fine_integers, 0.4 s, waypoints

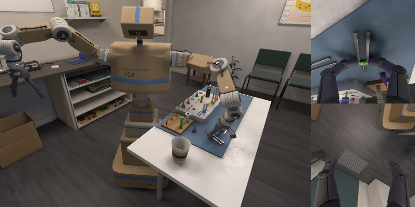R 417 -526 252, 0 0 -100, 0 100 0, 126, tips 0 -74 146, 0 74 147. L 372 467 13, -29 -19 -94, 54 -84 0, 22, tips 0 19 130, 0 -19 131. Base. Camera 1119 175 634, -87 -5 -49, -7 100 2
41749,-52631,25167,-8,-31395,-18,12610,0,-7439,14612,0,7364,14674,37209,46729,1323,28788,8371,-5110,2220,0,1943,13020,0,-1938,13061,0,0,0

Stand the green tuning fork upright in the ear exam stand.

41756,-52637,25161,-7,-31393,-25,12610,0,-7436,14613,0,7361,14675,37217,46735,1363,28788,8377,-5111,507,0,1346,12689,0,-817,12634,4,-1,0
